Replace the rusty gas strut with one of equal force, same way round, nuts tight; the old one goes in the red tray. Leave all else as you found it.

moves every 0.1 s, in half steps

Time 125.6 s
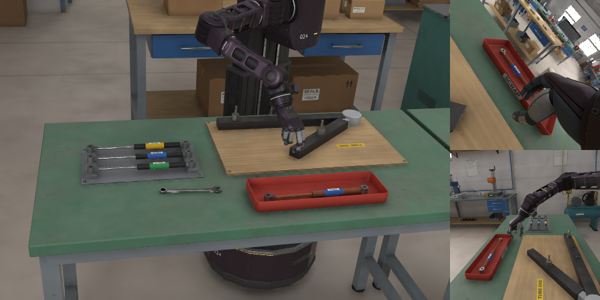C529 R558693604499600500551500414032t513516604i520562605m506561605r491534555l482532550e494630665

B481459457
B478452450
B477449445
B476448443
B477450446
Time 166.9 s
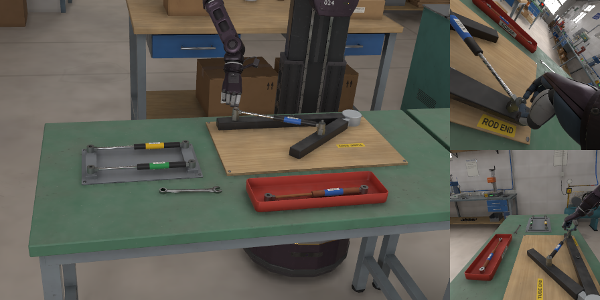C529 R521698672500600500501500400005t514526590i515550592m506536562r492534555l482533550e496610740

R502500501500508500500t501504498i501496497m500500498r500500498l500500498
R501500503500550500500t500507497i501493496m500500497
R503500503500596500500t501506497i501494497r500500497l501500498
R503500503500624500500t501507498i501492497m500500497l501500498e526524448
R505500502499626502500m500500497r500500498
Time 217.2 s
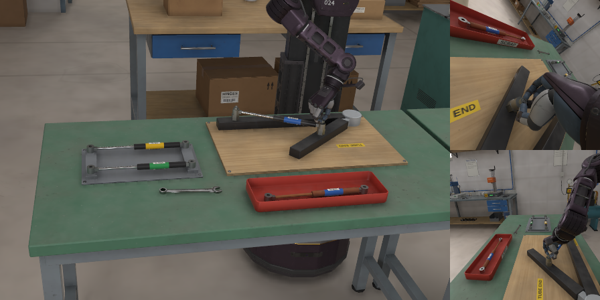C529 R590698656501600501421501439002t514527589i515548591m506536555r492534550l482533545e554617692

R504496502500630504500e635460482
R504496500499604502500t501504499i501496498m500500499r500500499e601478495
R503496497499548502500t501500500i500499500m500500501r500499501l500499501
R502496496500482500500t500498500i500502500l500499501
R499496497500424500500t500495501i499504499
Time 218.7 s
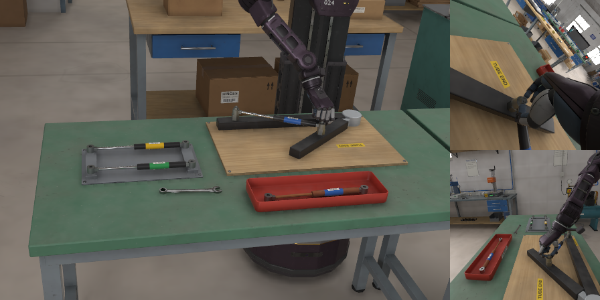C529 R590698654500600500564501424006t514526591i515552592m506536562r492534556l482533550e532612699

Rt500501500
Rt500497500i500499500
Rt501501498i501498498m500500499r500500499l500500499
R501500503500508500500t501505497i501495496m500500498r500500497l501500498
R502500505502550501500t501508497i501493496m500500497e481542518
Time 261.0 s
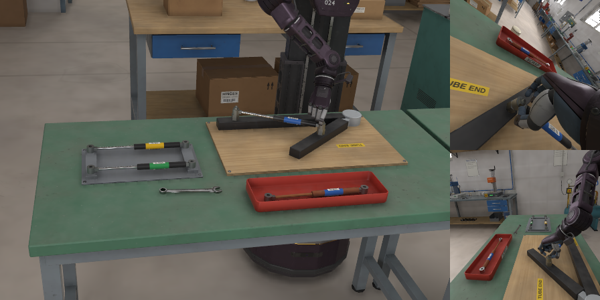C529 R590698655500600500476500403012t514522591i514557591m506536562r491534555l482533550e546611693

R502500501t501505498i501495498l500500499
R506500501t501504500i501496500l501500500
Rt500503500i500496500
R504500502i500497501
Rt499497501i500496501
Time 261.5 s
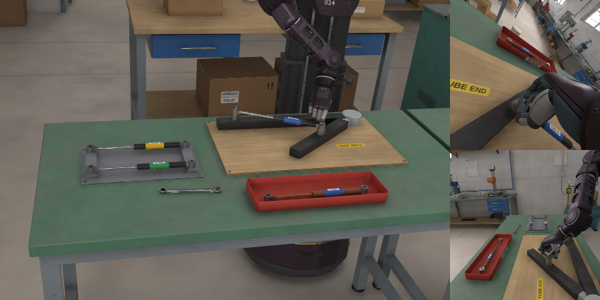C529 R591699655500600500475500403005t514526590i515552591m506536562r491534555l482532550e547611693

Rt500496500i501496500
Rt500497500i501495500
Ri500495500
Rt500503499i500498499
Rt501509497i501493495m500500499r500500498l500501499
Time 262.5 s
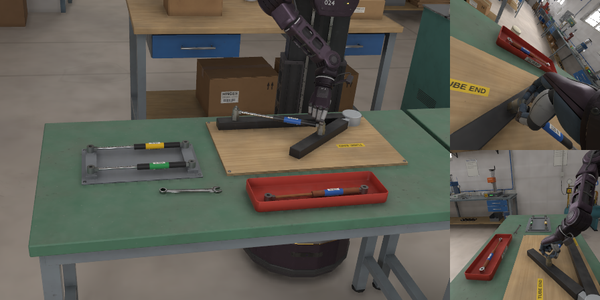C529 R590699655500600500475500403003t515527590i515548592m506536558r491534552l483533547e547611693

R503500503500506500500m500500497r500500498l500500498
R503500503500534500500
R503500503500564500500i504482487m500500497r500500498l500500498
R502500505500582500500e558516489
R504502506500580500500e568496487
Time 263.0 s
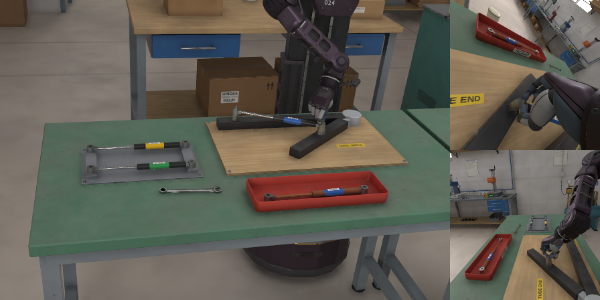C529 R590699655500600500444500417003t512527590i516548593m506536554r492533549l482533545e553613692

R505502504500554500500t505517490m500501499r500501498l500501499
R503500503e527494495
R503500503500506500500e510496498
hold
hold
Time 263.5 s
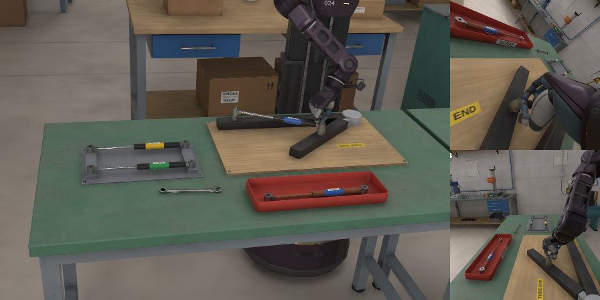C529 R590699655501600500426501433003t510527590i515548593m506537553r492534548l482534544e560612690

Rt504509496i502490494r500501500
Rt501500500i500499500r500499500
Rt500498500i499502500r500499500
Rt499495500i499504500r500499500
Rt500491501i498510499m500499502r500500501l500500501
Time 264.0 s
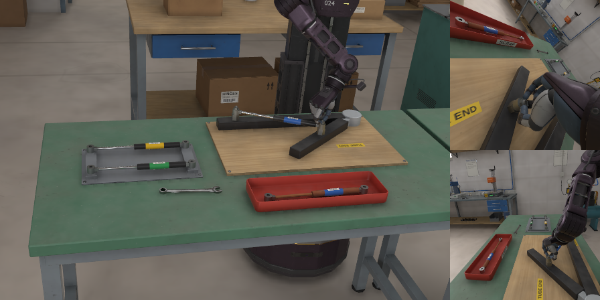C529 R591699655501600500426500433006t510525590i515550593m506537553r492533548l482534544e560612690

Rt502495500i499509499m500500505r500500503l500499503
R499500502t503500500i498508499m500499506r500501505
Ri500501499m500500505l501499505
Rt502502500i500498500m499500505r500500503
Rl500500502
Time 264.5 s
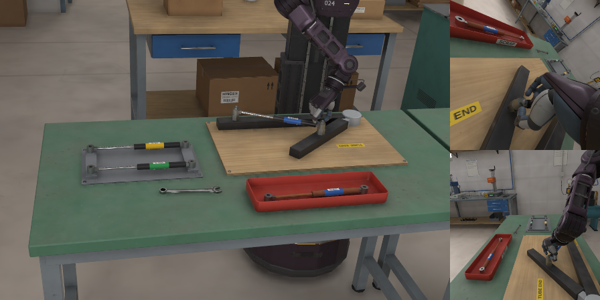C529 R591699655501600500426500433013t513521591i514558591m506536560r492534553l482532549e560612690

Rr500500502l500500501
Rm500500501r500500502
hold
R502498501499496502500
R502498501499468502500
R500498500500438500500
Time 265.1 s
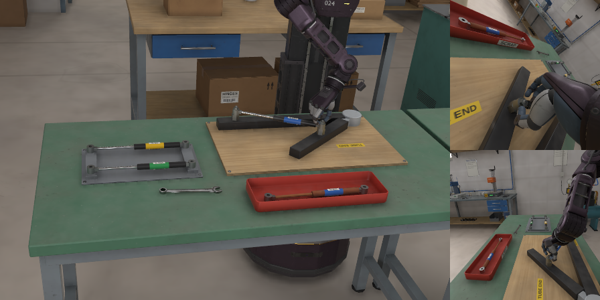C529 R591699655500600500431500428012t514522591i514557592m505536562r492534555l482532550e559611690

R499498502501424498500e448484507
R498498504500430500500e437498513
R498498504500456500500
R501500503500482500500
hold
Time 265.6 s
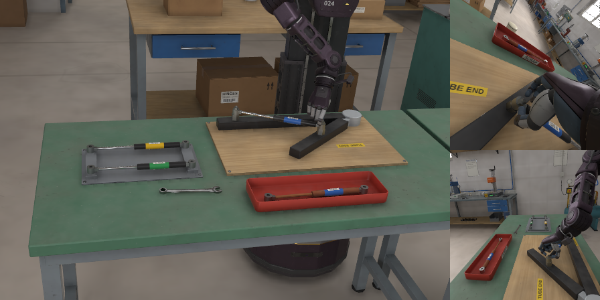C529 R590699655500600500470500405012t514522591i514557592m505536562r492534555l482532550e549609692

hold
R502498501
Rt500502499i500498499
R502500501t501508497i501492497m500500498r500500498l500501499
Rt501504500i501495500m500500501r499500500l500500501
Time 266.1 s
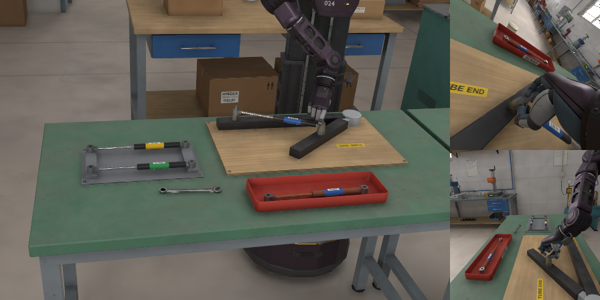C529 R590699655500600500470500405009t514524590i515555591m505536562r492534555l482533549e549610692

R506500501t500503501i500496501m500500501l500500501
Rt500496501i500497501r500500501
Ri500496500
Ri500495500
Ri501495500
Rt500501500i500499500
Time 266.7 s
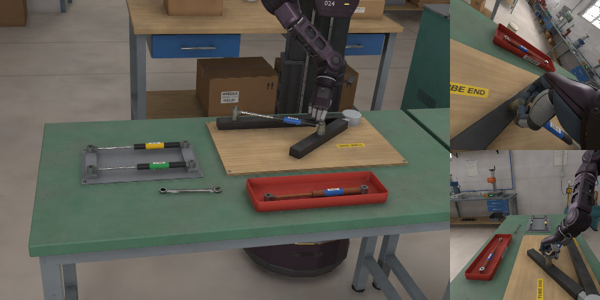C529 R590699654500600500470500405006t514523590i516547592m505536562r492534555l482533550e549610692

Rt500507498i501495497m500500499r500500499l500500499
Rt501513495i502490493m500500497r500500497l501500498
Rt502517491i503484488
Rt502515492m500500497l501500498
Rt502517491i503482487m500500497r500500498l501500498
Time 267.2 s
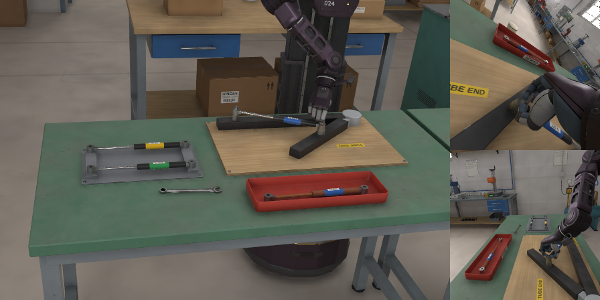C529 R590699655500600500470500405003t515526590i516547592m505536559r492534553l483533548e549610692

Rr500500498
Rm500500497r500500498l500500498
R503500503500518500500r500500498l500500498
R503500503500550500500
R503500503500574500500m500500498r500500498l500501498
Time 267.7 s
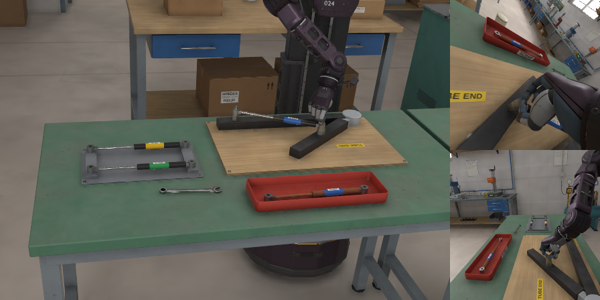C529 R591699655500600500451500413003t512527590i516548592m505536556r492533550l482533545e551611692

R502502505499584502500e566510490
R502502505499570502500e566494490
R502502505499538502500t507517490m500501499r500501499l500501499
R502502505500514500500
hold
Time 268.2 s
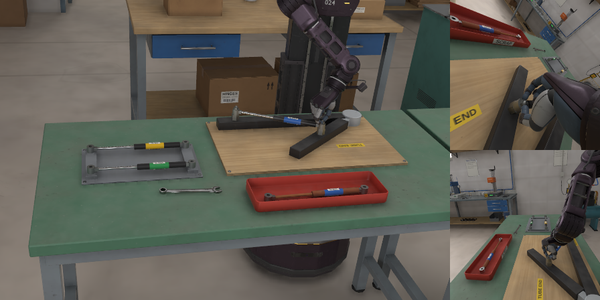C529 R591698655500600500422500437003t509527590i516548593m505537553r492534548l482534543e562611690

hold
Rt507513493i501485490m500501499r500501499
Rt502505498i500494497m500500499r500501500
Rt500499500i500501500m500499500r500499500
Rt499496500i499503500m500499501r500499501
Rt500494500i500505500
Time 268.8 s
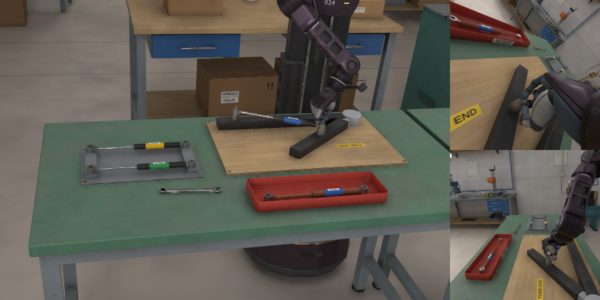C529 R591699655500600500422500438006t509524590i517550592m505537553r492534548l482534543e562611690

R500500504t502492500i499510499m500500504r500500503l500500502
Rt504498500i499510499m500500505r500499503l500499502
Rt504501500i497507499m500500505r500500505l500499505
Rt503502500i498500500m500500505
Rt502501500m500500504
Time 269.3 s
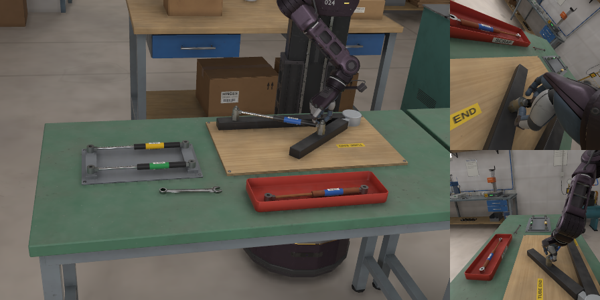C529 R591699655500600500422500438013t513521590i514559591m505536560r492534553l482533548e562612690

Rr499500502l500499502
Ri500499500
Ri500499500l500500501
Rr500500501
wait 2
R501488503t500496500i500504500
R502470501e495472498
R501446503499496497500t499491501i499511500e488446497
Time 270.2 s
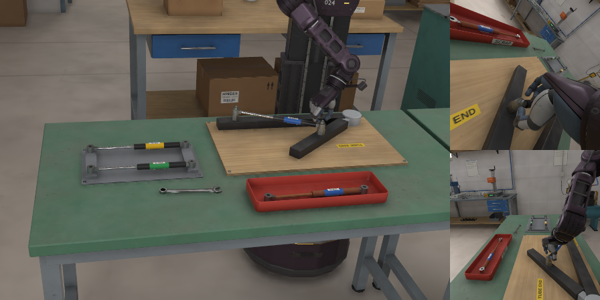C529 R591696655500600500422500438016t514519590i514560592m505537562r492534555l482533550e561609690

R499424508495492491500t499486507i498518510e465434500
R492412518489482482500t499482512i498525512e431426511
R483410527480470467500t499478511i500521509
R479414537474460455500t502482506
R479418541470458449500t500490501e341476570
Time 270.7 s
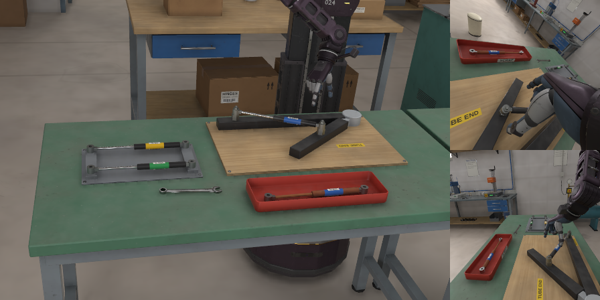C529 R588676659522597489436506424058t513493604i513589604m505537562r492534555l482533550e541593694

R484420541470456449500e335514592
R485422537471456452500e340546614
R484428535472460456500e363558622
R484436530474464460500
R487450523480472467500
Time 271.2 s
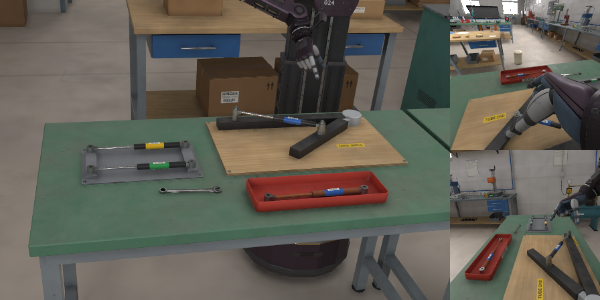C529 R585657668562576483469504405061t513490603i513589604m505537562r492534555l482533550e507600720

R493464516485478476500
R498478510490486484500
Re484526530
hold
hold
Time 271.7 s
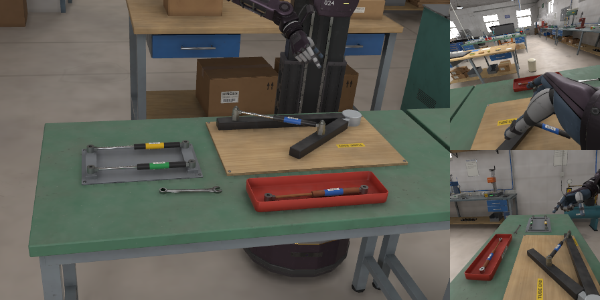C529 R584651670573567485480500402061t513490603i513589604m505537562r492534555l482533550e500605730

hold
R502500501
hold
hold
R503502499
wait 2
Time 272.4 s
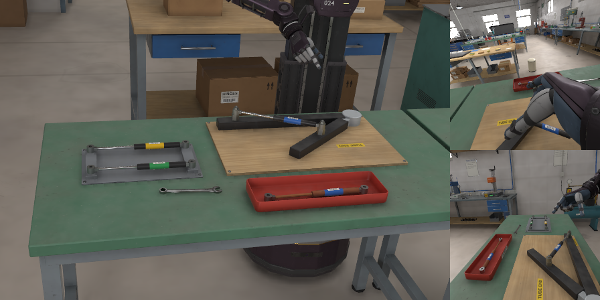C529 R584652670573567485480500402061t513490603i513589604m505537562r492534555l482533550e500605730

hold
hold
hold
hold
hold
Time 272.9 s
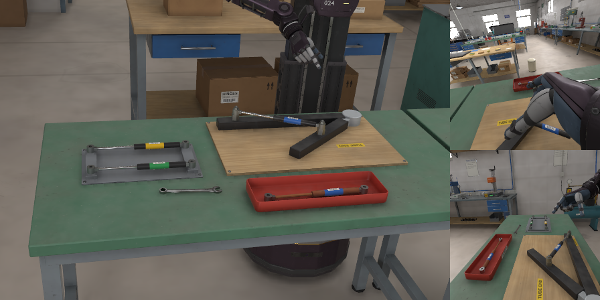C529 R584652670573567485479500402061t513490603i513589604m505537562r492534555l482533550e500605730

hold
hold
hold
hold
hold
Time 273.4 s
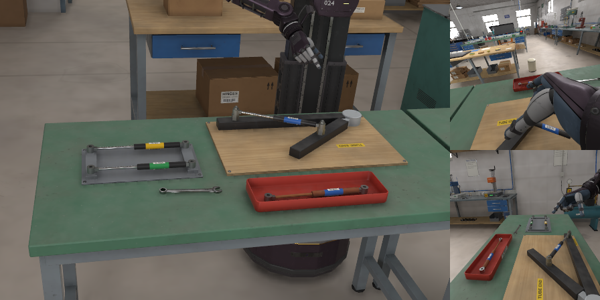C529 R584652670573567485479500402061t513490603i513589604m505537562r492534555l482533550e500605730

done
